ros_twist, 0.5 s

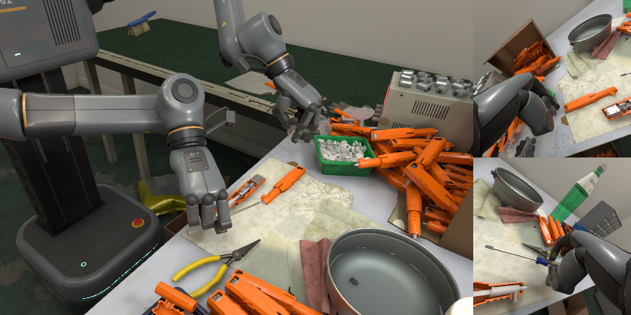R 713 -105 788, 13 -14 -98, 81 -56 19, 1, tips 17 33 107, 25 57 109, 6 45 63, -14 43 57. L 722 175 835, 3 -4 -100, -99 -10 -2, 0, tips 24 -44 81, 24 -48 124, 6 -44 75, -13 -40 67. Camera 956 -388 1192, -46 67 -57, 82 58 2

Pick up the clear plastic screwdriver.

right_twist: {linear: {x: 0.011, y: 0.006, z: 0.061}, angular: {x: -0.44, y: -0.29, z: 0.32}}
right_gripper: {position: 0.000}
right_thumb: {thumb_x: 0.000, thumb_y: 0.000, thumb_z: 0.000}
right_index: {index_x: 0.000, index_y: 0.000, index_z: 0.000}
right_middle: {middle_x: 0.000, middle_y: 0.000, middle_z: 0.000}
right_ring: {ring_x: 0.000, ring_y: 0.000, ring_z: 0.000}
left_twist: {linear: {x: 0.004, y: 0.022, z: -0.004}, angular: {x: -0.12, y: -0.08, z: 0.31}}
left_gripper: {position: 0.000}
left_thumb: {thumb_x: 0.000, thumb_y: 0.000, thumb_z: 0.000}
left_index: {index_x: 0.000, index_y: 0.000, index_z: 0.000}
left_middle: {middle_x: 0.000, middle_y: 0.000, middle_z: 0.000}
left_ring: {ring_x: 0.000, ring_y: 0.000, ring_z: 0.000}
